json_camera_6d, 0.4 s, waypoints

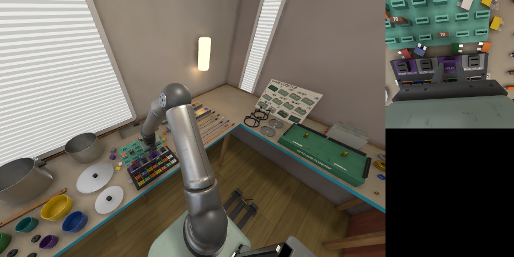R -271 156 871, -11 63 77, 77 -44 47, 26. Base. Camera 773, 0 -73 -68
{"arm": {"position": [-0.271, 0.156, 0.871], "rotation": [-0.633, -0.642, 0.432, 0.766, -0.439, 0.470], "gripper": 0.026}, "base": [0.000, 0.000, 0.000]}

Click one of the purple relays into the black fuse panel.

{"arm": {"position": [-0.271, 0.170, 0.884], "rotation": [-0.628, -0.647, 0.432, 0.770, -0.437, 0.465], "gripper": 0.000}, "base": [0.000, -0.001, 0.000]}
